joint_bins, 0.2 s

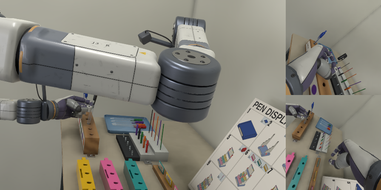R joints 84 36 -75 95 87 -65 0, 577 -55 1003, 0 0 -100, 52 86 0, 3, tips 15 34 124, 16 60 125, 6 44 74, -10 40 66, -21 39 60. L joints -15 35 -25 127 -59 -52 168, 489 239 896, 91 -40 -7, -40 -91 -2, 0, tips 18 -37 106, 19 -56 108, 6 -45 63, -10 -43 56, -22 -42 51. Torso joints 659. Camera 12 -866 1245, 50 84 -23, 87 -48 13

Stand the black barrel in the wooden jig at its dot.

128 128 128 128 128 128 128 9 128 128 128 128 128 128 128 128 128 128 128 128 128 128 128 124 126 133 132 140 128 111 0 128 128 128 128 128 128 128 128 128 128 128 128 128 128 128 128
